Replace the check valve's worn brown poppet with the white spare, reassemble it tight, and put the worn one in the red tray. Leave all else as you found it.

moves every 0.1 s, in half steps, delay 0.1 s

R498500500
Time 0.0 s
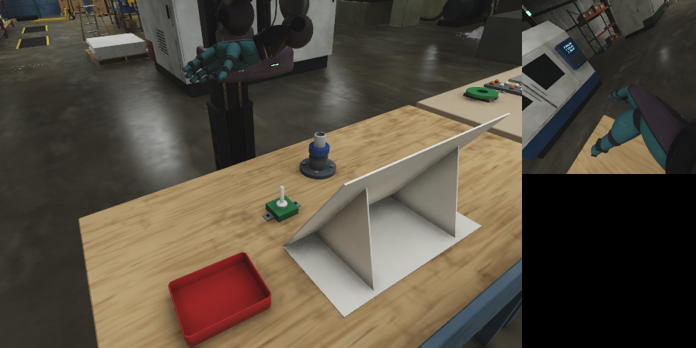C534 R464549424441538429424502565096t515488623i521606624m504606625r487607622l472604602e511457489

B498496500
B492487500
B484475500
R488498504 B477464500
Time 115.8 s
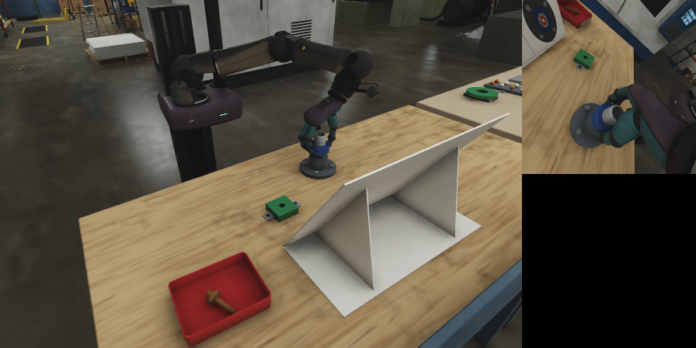C534 R536608444500600500408500462052t514513624i524580625m506579626r490543556l478542551e514558533

R498498500500454500500t500495500i500505500m500505500
R498498502500414500500t501494500i500506500m500507500r500499504l500499501e483480588
R499498504500384500500t501497500i500504500l501498505
R497496505498372500500m501502500r500497504l500499504
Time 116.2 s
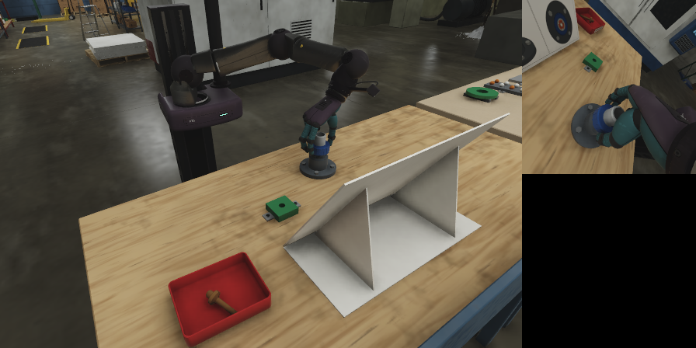C534 R536609444500600501418501443062t514508624i524585625m506584626r490542557l478541551e513556539

R496498503498368500500m501500499r500499505l500499503e451410575
R494498501498368500500r500499505l500500502
R494500501498372500500r500501503
R494500501498376500500r500500502l501500502
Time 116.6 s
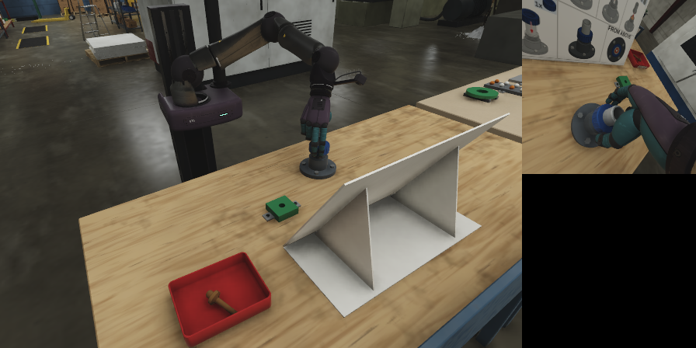C534 R536608444500600501480502402065t514507624i524586625m507586625r490540563l478540556e505542552

R496500503496388499500r500500502
R498498502496400499500l500500502
R499496504498410498500l500500502e381380349
R500492502498412498500
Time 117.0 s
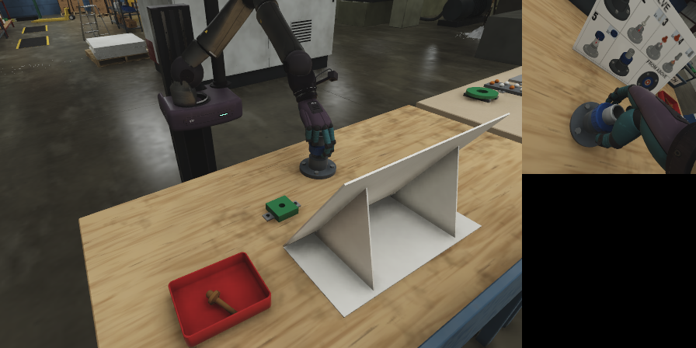C534 R536610444499600501545501411065t514507624i524586625m507587625r490540566l479540558e489513536

R500490502500414498500e395442359
R500488502499414496500e414466376
R500490502500404498500e436488391
R500492502500390498500e459508395
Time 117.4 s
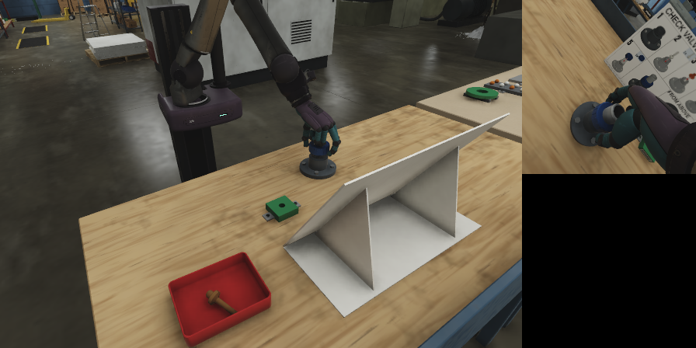C534 R536609444498600500583502444065t514507624i524586625m507587625r490540566l478540559e471501512

R500494500500378498500e482526398
R498498500502370498500
R498498500504368497500
R496500501504368499500e531568412
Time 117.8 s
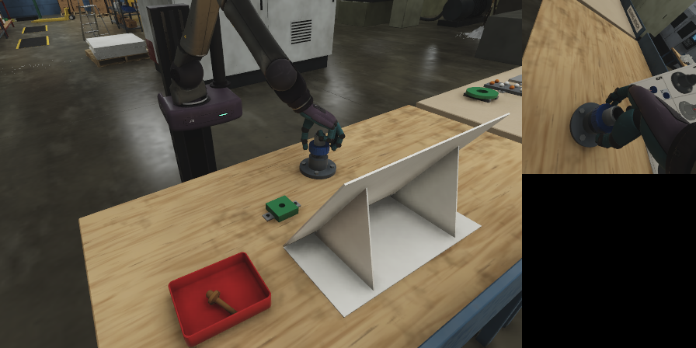C534 R536608444499600499600501508065t514507624i524586625m507587625r490540566l478540559e467503495

R494500499504368499500
R494500501502368502500
R494500501502368502500e555590441
R494500501502368502500t501501500i500499500m500499500
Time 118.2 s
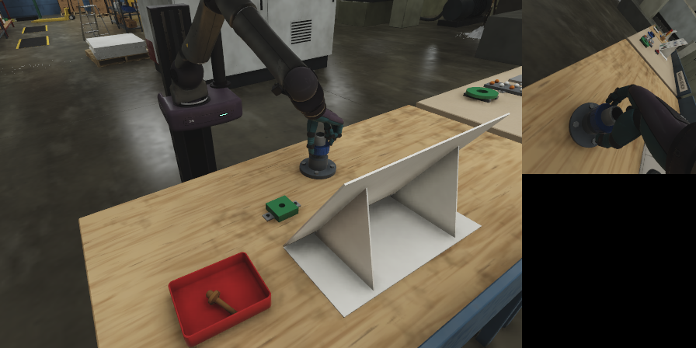C534 R537608444500600499566501575065t514507624i524586625m507587625r490540566l478540559e472515481

R494500501502396502500t501512500i500488500m500488500
R494500501502438502500
R494498501500476502500t500511500i500488500m500488500
Rt500501500i499499500m499500500
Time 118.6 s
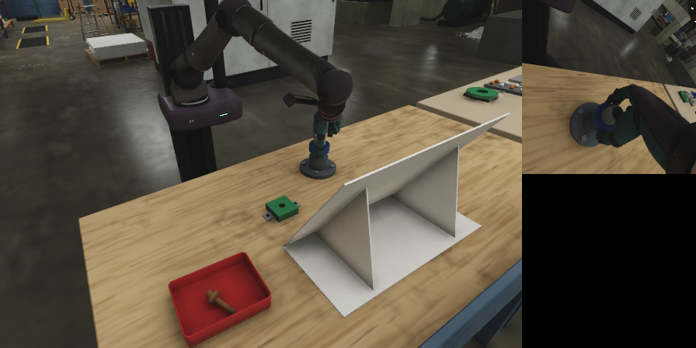C534 R536608444501600500509500600052t515513625i524580626m507580625r490540566l478540559e480527475

Rt500508499i499497499m500498499r500500498l501500499
R496500499500504500500t501514498i499495499m500495498r500500497l501500497
R496500501500530500500t501514498i500493499
R496500501500572500500t502515498i500490499m500491498r500500497e472456517
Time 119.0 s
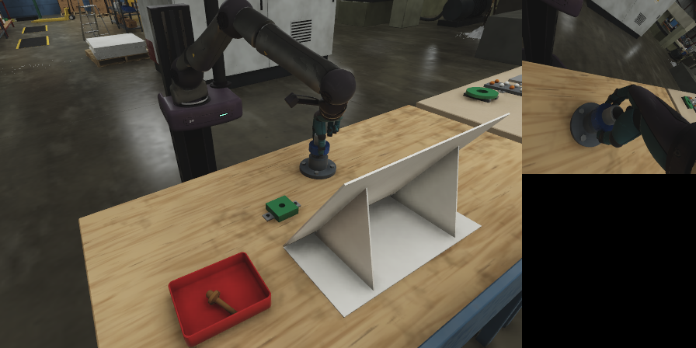C534 R536608444500600500506500600052t514513624i523581625m506580625r490540565l479540558e480527475

R496498501500606500500r500500497l500500498
R496498501500624500500i499491499l500500498
R496498501500632500500r500500497l500500498
R496498501500634500500r500500497l500501498e456422568
